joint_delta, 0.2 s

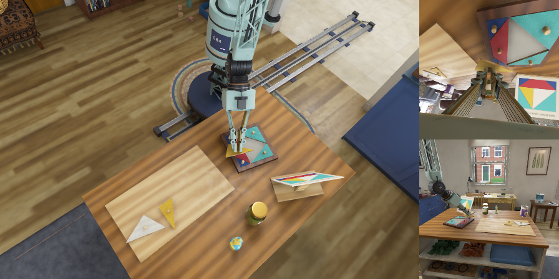R joints -29 46 131 -9 -40 0, 714 416 107, 54 42 -73, -62 79 -1, 9. Torso joints 172. Base. Camera 1285 527 1099, -46 -20 -86, -52 85 9

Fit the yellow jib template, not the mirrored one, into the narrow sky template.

R522503494358497525498 B500500500
